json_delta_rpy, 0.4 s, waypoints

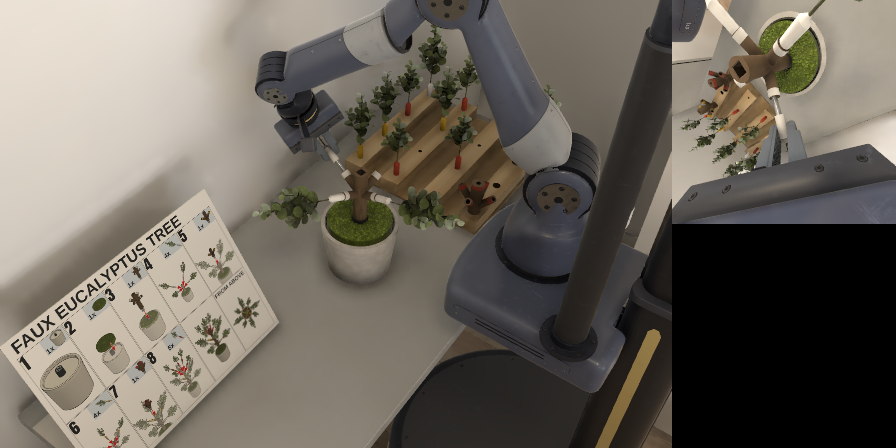R 474 77 242, -14 -42 -90, 41 80 -43, 12. Base. Camera -218 965 1173, 43 -56 -71, -80 -60 -1

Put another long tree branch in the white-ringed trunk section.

{"arm": {"position": {"x": -9.0, "y": 2.3, "z": -5.7}, "grip": 0.00}, "base": {"forward": 0.1, "left": -0.1, "turn_left": 0.0}}
